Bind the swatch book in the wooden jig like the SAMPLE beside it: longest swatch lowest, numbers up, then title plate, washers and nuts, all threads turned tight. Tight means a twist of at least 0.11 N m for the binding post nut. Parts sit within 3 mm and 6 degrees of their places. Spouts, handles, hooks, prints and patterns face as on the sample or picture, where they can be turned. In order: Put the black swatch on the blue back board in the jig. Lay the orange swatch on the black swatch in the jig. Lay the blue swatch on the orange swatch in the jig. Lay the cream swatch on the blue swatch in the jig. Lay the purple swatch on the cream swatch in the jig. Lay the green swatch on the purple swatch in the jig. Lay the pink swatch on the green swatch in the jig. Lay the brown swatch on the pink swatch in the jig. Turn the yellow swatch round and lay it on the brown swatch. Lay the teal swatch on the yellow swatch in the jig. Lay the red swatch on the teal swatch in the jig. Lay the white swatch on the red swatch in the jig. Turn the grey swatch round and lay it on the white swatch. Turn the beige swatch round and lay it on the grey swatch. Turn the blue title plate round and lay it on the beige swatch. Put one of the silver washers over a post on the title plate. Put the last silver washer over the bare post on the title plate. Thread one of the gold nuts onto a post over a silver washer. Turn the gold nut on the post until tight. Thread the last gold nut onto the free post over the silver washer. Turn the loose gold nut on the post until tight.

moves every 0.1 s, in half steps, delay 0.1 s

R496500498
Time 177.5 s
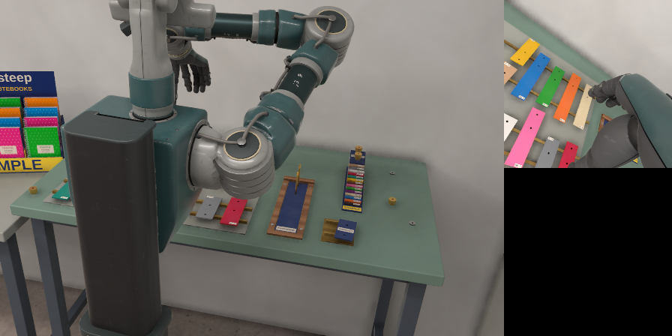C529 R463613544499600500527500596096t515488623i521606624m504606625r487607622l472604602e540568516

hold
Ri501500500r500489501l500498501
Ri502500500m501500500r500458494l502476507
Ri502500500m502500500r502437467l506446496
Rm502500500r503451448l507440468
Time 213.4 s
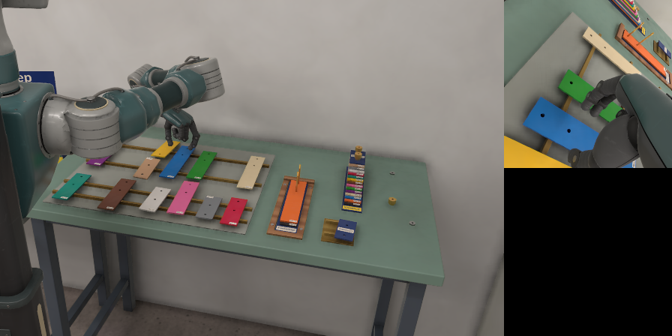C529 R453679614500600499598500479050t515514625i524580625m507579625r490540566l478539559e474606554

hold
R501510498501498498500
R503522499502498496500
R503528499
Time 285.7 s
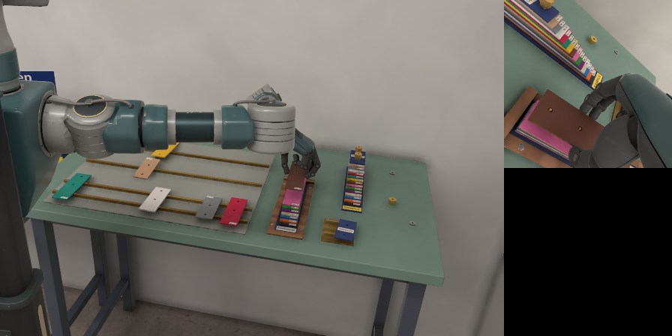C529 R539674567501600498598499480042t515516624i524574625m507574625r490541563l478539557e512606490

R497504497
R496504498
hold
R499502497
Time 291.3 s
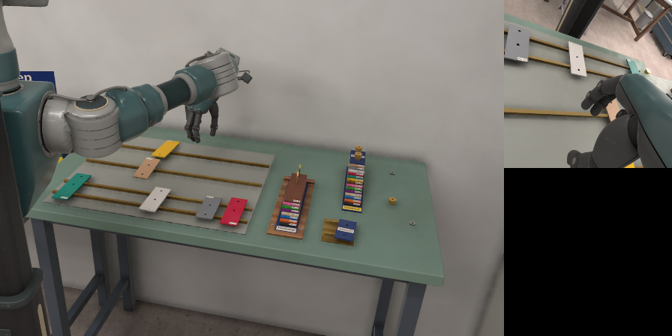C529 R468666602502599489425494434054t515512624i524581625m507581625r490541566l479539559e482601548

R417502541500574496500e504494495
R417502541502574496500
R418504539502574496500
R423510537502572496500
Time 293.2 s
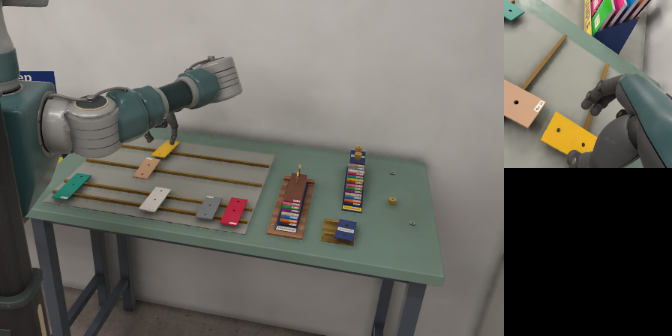C529 R437679617497599489402499521054t515512624i524581625m507581625r490541566l479539559e484603547

R502524496502502501500
R504530495
R503528497
R499528497
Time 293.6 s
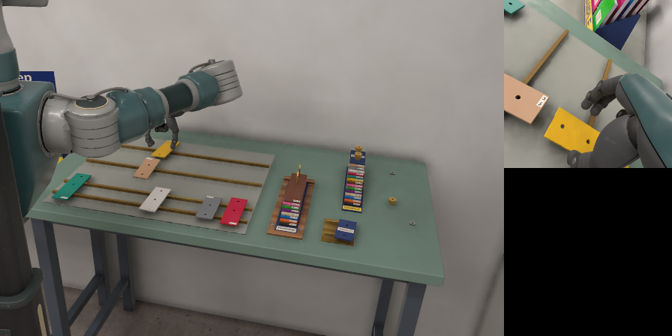C529 R438684617496599489402499522054t515512624i524581625m507581625r490541566l479539559e484606547

R496522498t500503500i500497500m500497500
R496512498t500506500i500495500m500495500
Ri500495500m500495500
Rt500504500i500495500m500495500
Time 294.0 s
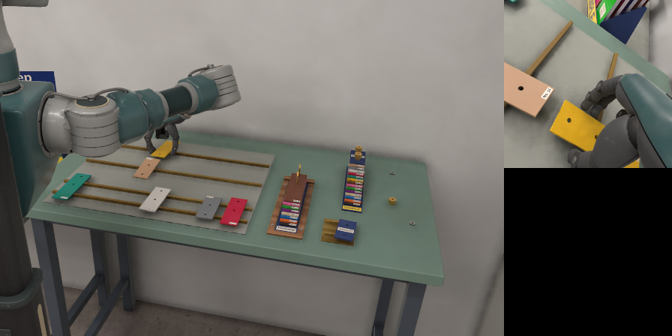C529 R438688617496599489402499522045t515517624i524577625m507576625r490541566l479539559e483608547

Rt500504500i500495500m500495500
Rt500499500i500495500m500498500
Rt500502500i500499500
R497496497i500501500r500500499l500500499
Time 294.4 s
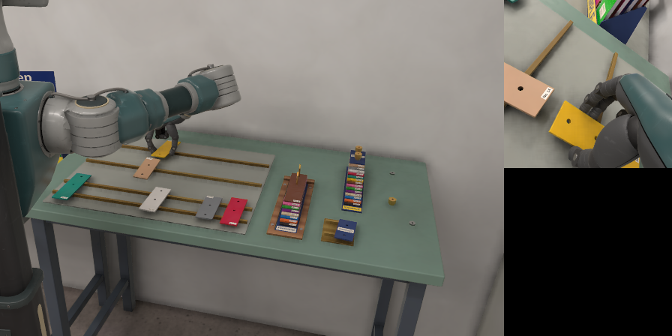C529 R438688617496599489402499521043t515516624i524573626m507574626r490541566l479539559e483608547

R497482497r500500498l500500498
R499462497t500504500i500499500m500499500
R499434497
R498416495500498500500
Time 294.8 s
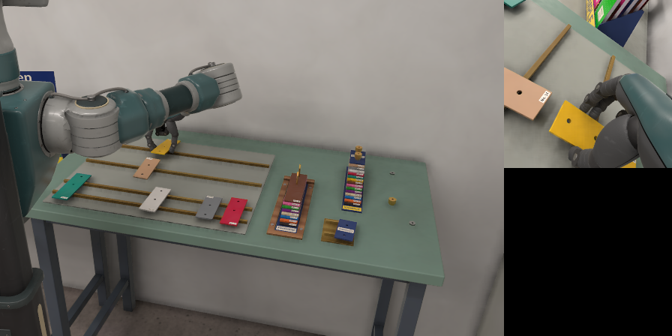C529 R438682617496599489402499522043t515517625i524575626m507575626r490541564l479539557e485604546

R511418490502486501500e505464493
R527434479502470501500e501476498
R546460470501452503500e495498507
R558486462498436504500e486514513
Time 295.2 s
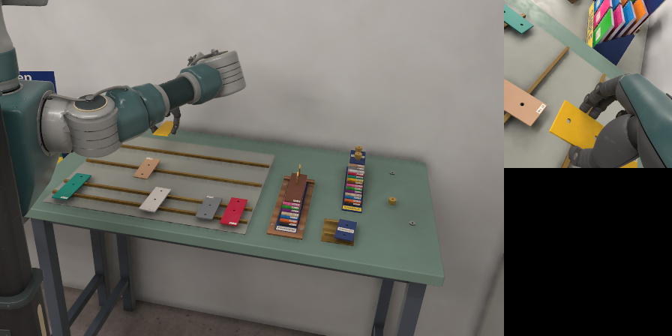C529 R442667614497599490400498506042t515517625i524575626m507575626r490541564l479539557e486598544

R566498459500428504500e481516520
R567498457501426503500
R565498456501426503500
R565498456501428503500
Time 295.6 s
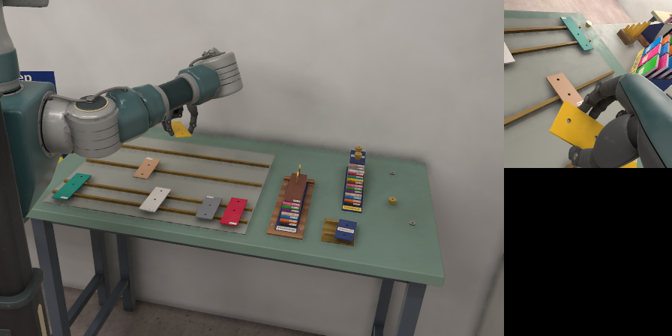C529 R459666605500600490414495449042t515517625i524575626m507575626r490541564l479539557e483600547

R565498456499428502500
R567498455499426502500
R567500455499426502500
R567500455501428503500
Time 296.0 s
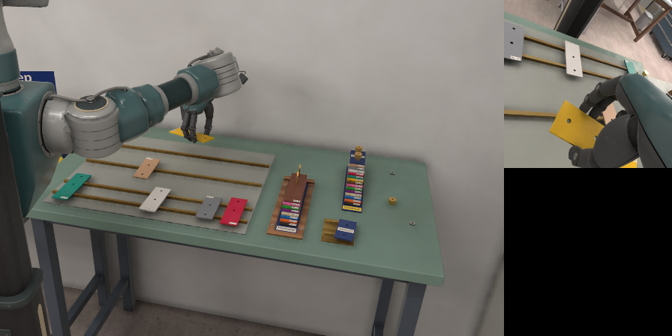C529 R472665597502600491447493415042t515517625i524575626m507575626r490541564l479539557e484600546

R565500454501428503500
R565500454499426502500e525482472
R567500457499426502500e529480462
R567500457501428503500t501503499i499498499m499498499r500500499e538486453
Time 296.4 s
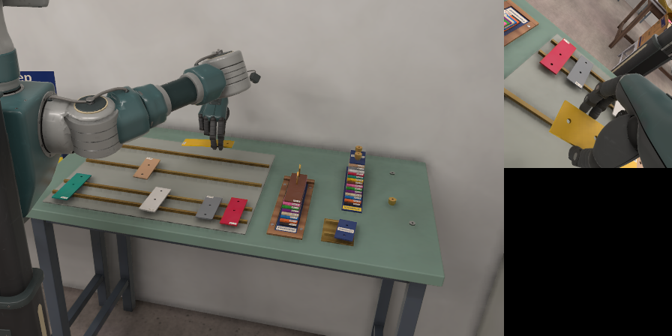C529 R488665588504600493500493400042t515517625i524575626m507575626r490541564l479539557e491596538

R567502455501428503500e541486446
R567502455501428503500
R567500457501428503500
R567500457501428503500
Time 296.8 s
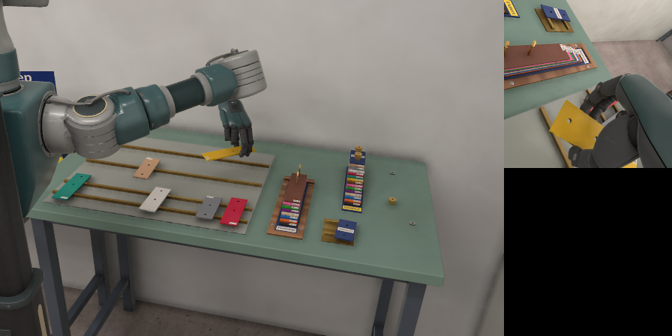C529 R503665579504600496552494415042t515517624i523574625m506574625r490541563l479539557e501593523

R567502457501428503500
R564502458501428503500
R560502461501430503500e537548388
R554504465501436503500e529558393
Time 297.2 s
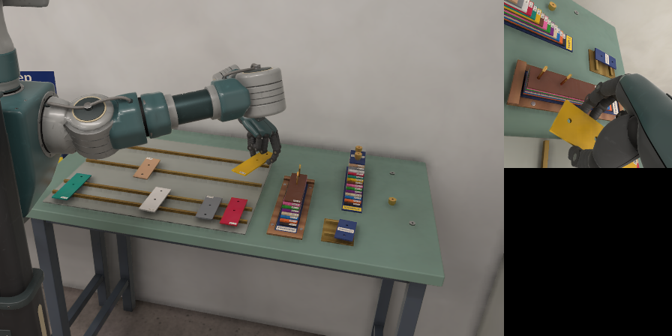C529 R518666571502600498589497454042t515517624i523574625m506574625r490541563l479539557e511600501

R540510472500456500500
R523514482500478500500
R509508493500492500500
Rt499503500m501499500
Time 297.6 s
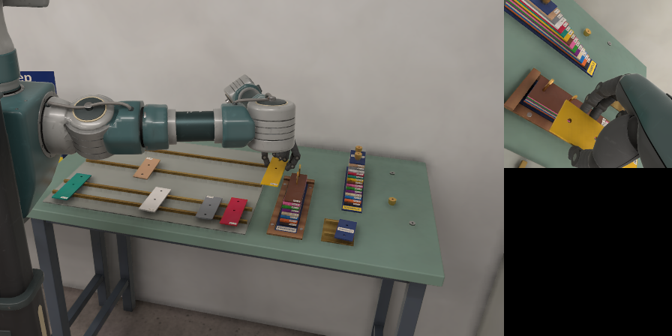C529 R526668566501600499598498480042t515517624i523574625m506574625r490541563l479539557e512606490

hold
R497500497
R499500497
R511500505
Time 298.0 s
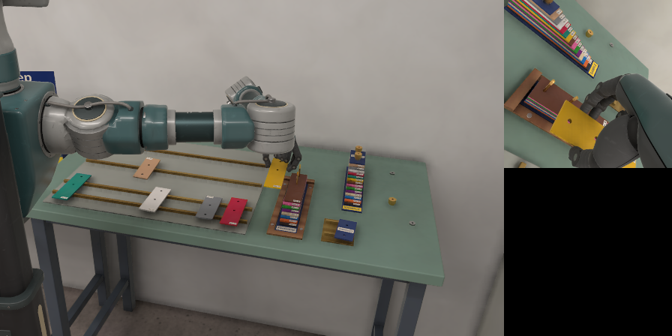C529 R526668566502600499598498481042t514517624i523574625m507574625r490541563l479539557e512606490

R525500513498500499500
R538502518497498501500
R545502522497498501500
R546502520497500501500
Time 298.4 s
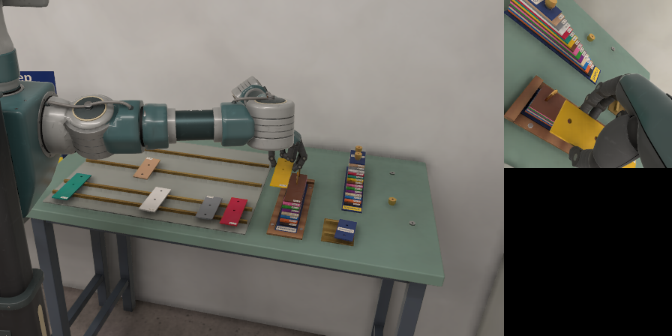C529 R532669569501600497598499481042t514517624i523574625m507574625r490541563l479539557e512604494

R541504520498500499500
R528508512
R512512503
R503510499500500500500
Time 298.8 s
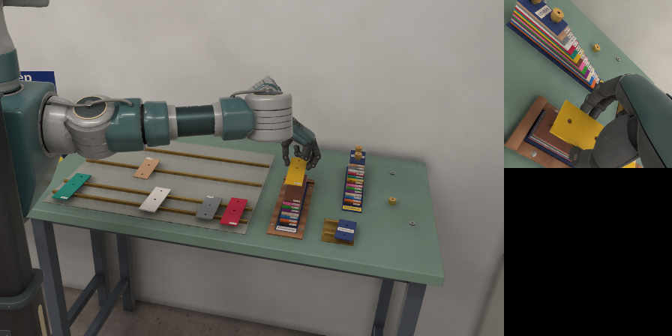C529 R540671573501600495598498481042t514517624i523574625m507574625r490541563l479539557e511603498

R498506499
hold
hold
hold
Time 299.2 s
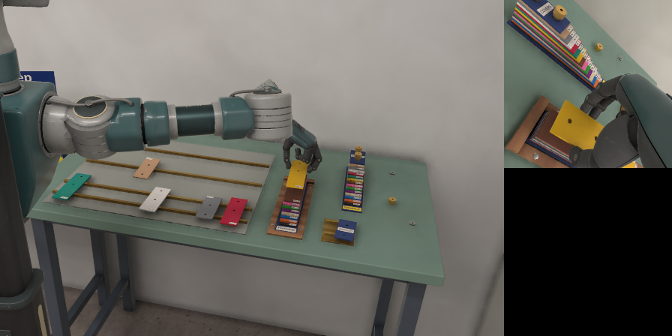C529 R541672573501600495598498481042t514517624i523574625m507574625r490541563l479539557e511603498

R498500499500502500500
R498500499500504500500
hold
R497500497
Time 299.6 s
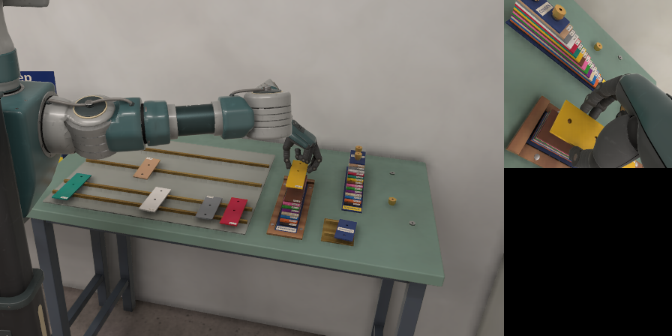C529 R541673574501600495598498480042t514517624i523574625m507574625r490541563l479539557e511603499

R497502497
hold
R498500499
hold
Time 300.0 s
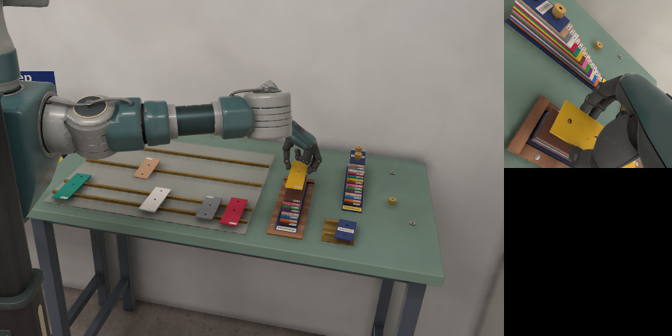C529 R541673573500600495598499480042t514517624i523574625m507574625r490541563l479539557e511603499

hold
hold
R497502497
R497506497
R497508497t501503500m499498500
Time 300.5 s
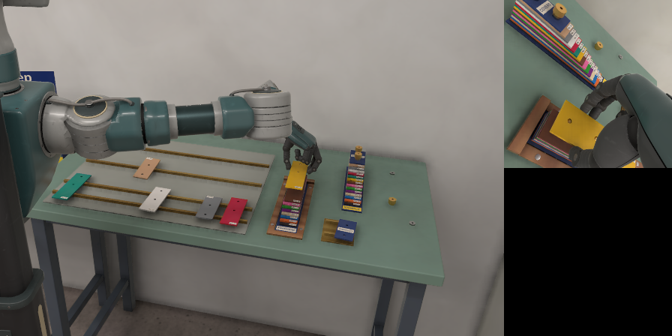C529 R541674573500600495598499480042t514517624i523574625m507574625r490541563l479539557e511603499

R496506498
R498506499
R499506497
R497508497
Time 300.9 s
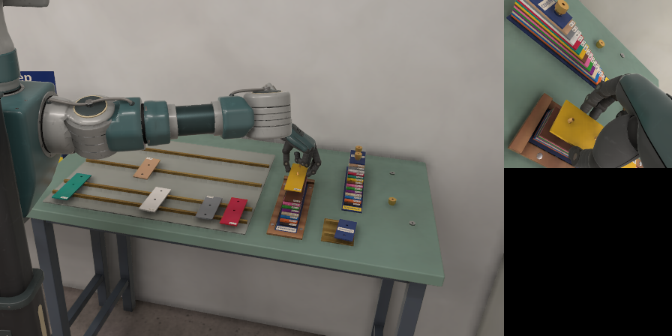C529 R541676573500600495598499480042t515517624i523574625m506574626r490541563l479539557e511604500

R496510498
R498514499
R498518499
R498516499
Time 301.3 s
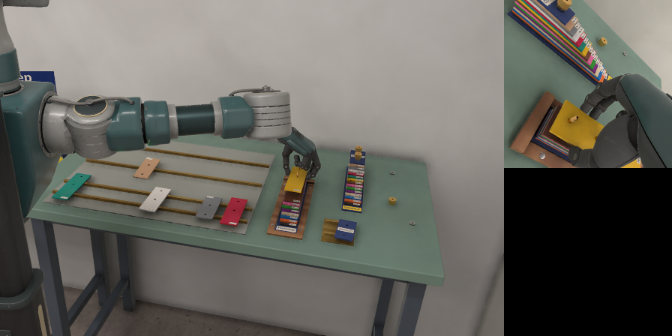C529 R541679573500600495598499480042t515517624i523574625m506574626r490541563l479539557e511604501

R497512497i500499500
R497504497t500501500m500499500
Rt500499500i500501500m500501500
Rt500498500i500501500m500502500
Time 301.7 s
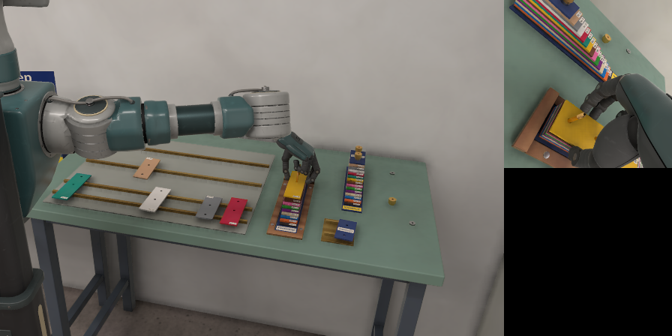C529 R540681573500600495598499480043t515516624i523574625m506574626r490541563l479539557e511604501

Rt500498500i500502500m500502500
Rt500497500i500503500m500503500
Rt500497500i500505500m500506500r500500501l500500501
Rt500498500r500500502l500500502
